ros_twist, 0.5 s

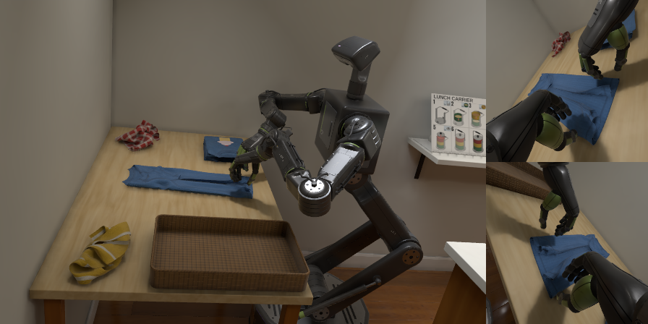R 357 -52 61, 4 3 -100, 81 58 5, 28, tips 15 25 125, 21 68 126, 4 68 125, -12 69 121, -27 71 109. L 391 96 71, 4 -2 -100, -81 59 -5, 28, tips 15 -25 124, 21 -68 126, 4 -68 125, -12 -69 122, -28 -71 109. Base. Camera 550 1523 722, -9 -92 -38, -99 5 13

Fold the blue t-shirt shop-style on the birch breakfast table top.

right_twist: {linear: {x: 0.004, y: -0.009, z: -0.014}, angular: {x: 0.01, y: -0.04, z: -0.17}}
right_gripper: {position: 0.028}
right_thumb: {thumb_x: 0.000, thumb_y: 0.000, thumb_z: 0.000}
right_index: {index_x: 0.000, index_y: 0.000, index_z: 0.000}
right_middle: {middle_x: 0.000, middle_y: 0.000, middle_z: 0.000}
right_ring: {ring_x: 0.000, ring_y: 0.000, ring_z: 0.000}
right_little: {little_x: 0.000, little_y: 0.000, little_z: 0.000}
left_twist: {linear: {x: -0.037, y: -0.015, z: -0.024}, angular: {x: -0.03, y: -0.04, z: 0.18}}
left_gripper: {position: 0.029}
left_thumb: {thumb_x: 0.000, thumb_y: 0.000, thumb_z: 0.000}
left_index: {index_x: 0.000, index_y: 0.000, index_z: 0.000}
left_middle: {middle_x: 0.000, middle_y: 0.000, middle_z: 0.000}
left_ring: {ring_x: 0.000, ring_y: 0.000, ring_z: 0.000}
left_little: {little_x: 0.000, little_y: 0.000, little_z: 0.000}
cmd_vel: {linear: {x: 0.000, y: 0.000}, angular: {z: 0.000}}
